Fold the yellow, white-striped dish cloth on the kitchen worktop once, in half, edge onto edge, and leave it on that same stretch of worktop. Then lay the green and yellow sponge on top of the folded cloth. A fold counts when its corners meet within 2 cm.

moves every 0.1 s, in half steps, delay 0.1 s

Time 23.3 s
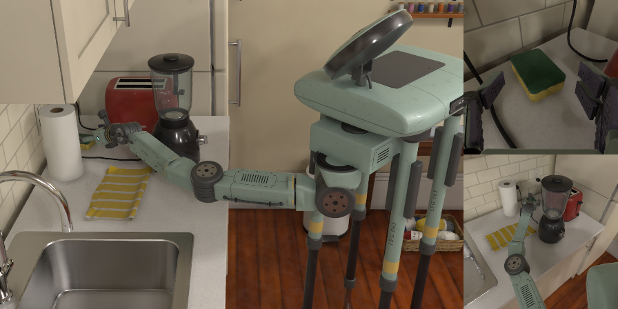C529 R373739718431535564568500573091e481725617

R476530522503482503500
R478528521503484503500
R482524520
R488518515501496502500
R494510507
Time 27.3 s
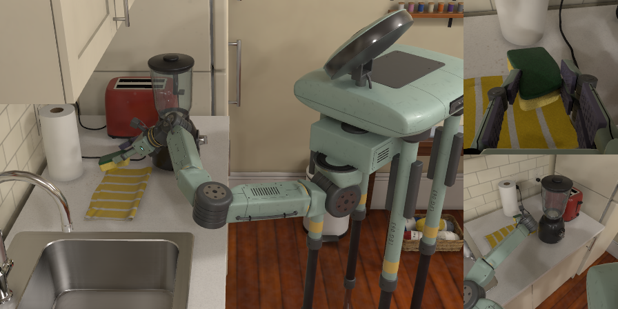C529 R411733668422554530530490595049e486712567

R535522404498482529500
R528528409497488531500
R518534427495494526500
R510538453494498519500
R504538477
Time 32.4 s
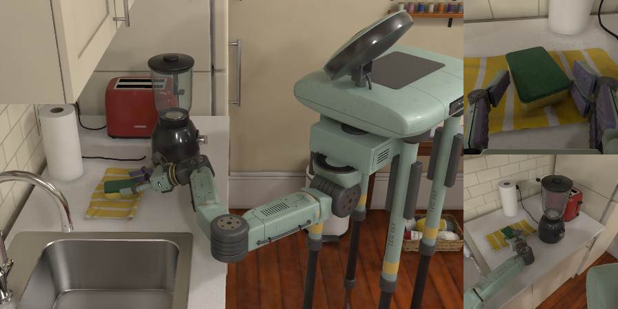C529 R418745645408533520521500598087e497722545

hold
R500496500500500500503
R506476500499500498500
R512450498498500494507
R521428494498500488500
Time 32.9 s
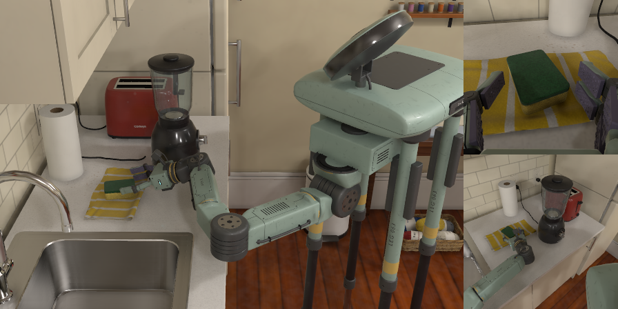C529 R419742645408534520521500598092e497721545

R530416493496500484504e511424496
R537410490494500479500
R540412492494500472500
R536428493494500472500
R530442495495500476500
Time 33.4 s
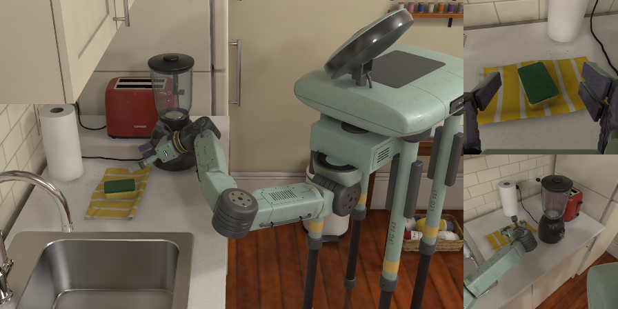C529 R428720643416551518521500598098e500703545

R520466497497500486500
R508488499498500494503
hold
hold
hold
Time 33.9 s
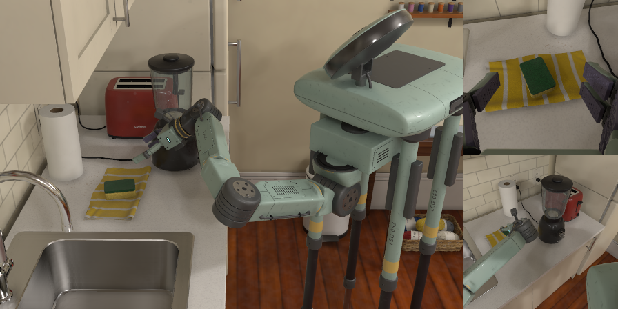C529 R431714643421558517521500598101e501696546

hold
hold
hold
hold
hold
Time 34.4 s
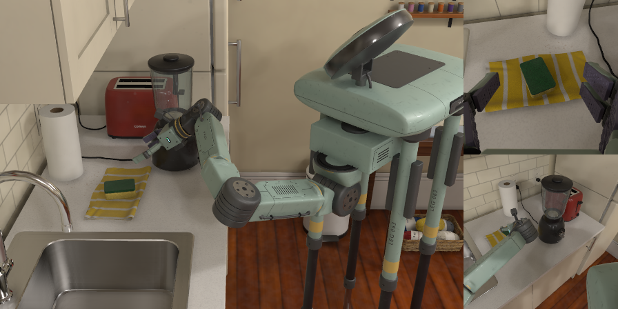C529 R431714643421558517521500598101e501696546

hold
hold
hold
hold
hold
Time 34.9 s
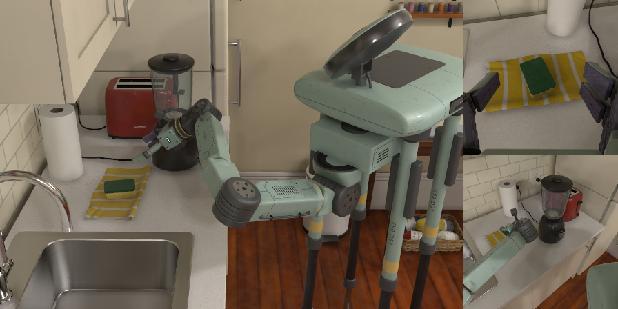C529 R431714643421558517521500598101e501696546

done
